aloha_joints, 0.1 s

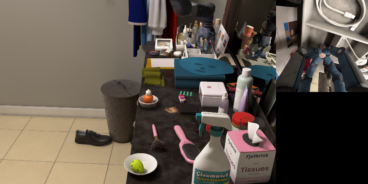R joints 5 20 66 -32 -76 -77, 443 31 58, 15 11 -98, -23 97 8, 13, tips 0 -13 146, 14 0 146, 0 16 146, -14 0 146. Torso joints 673. Base. Camera -1158 -1033 720, 63 64 -45, 71 -70 0
[0.089, 0.355, 1.153, -0.555, -1.328, -1.336, 0.08, 0.000, -0.013, 0.146, 0.014, 0.000, 0.146, 0.000, 0.016, 0.146, -0.014, 0.000, 0.146, 0.673, 0.000, 0.000, 0.000]

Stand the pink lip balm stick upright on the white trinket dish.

[0.089, 0.355, 1.153, -0.556, -1.328, -1.336, 0.00, 0.000, -0.006, 0.142, 0.002, 0.000, 0.140, 0.000, 0.004, 0.139, -0.002, 0.000, 0.140, 0.673, 0.000, 0.000, 0.000]
